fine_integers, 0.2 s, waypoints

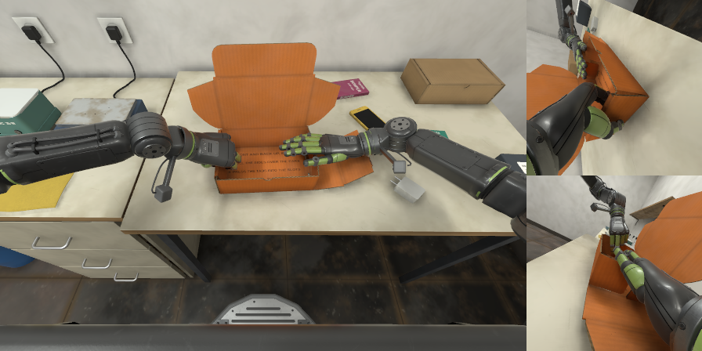R 460 -129 9, -13 51 -85, 14 86 49, 30, tips 56 104 74, 27 143 97, 4 154 102, -18 144 97, -40 121 86. L 468 105 33, 46 4 -89, -2 100 4, 12, tips 16 -31 124, 22 -58 124, 6 -57 123, -10 -44 55, -22 -42 51. Base. Head 0 55. Camera 93 0 517, 57 0 -82, 0 -100 0
45965,-12853,935,-1450,-28692,-7758,2950,5635,10384,7395,2668,14310,9671,430,15359,10209,-1774,14446,9724,-3979,12077,8631,46752,10467,3313,-115,26590,575,1171,1605,-3060,12415,2246,-5802,12355,609,-5661,12285,-1014,-4375,5514,-2206,-4159,5126,0,0,0,9,9605

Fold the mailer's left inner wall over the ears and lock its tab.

45864,-12895,511,-1493,-28603,-7644,2985,5636,10327,7487,2664,14313,9665,408,15307,10227,-1759,14396,9771,-4004,11944,8783,46758,10420,3274,-143,26612,489,0,1505,-3811,12216,2301,-5698,12355,587,-5617,12265,-1010,-4322,5636,-2132,-4144,5162,0,-2,3,-9,9578
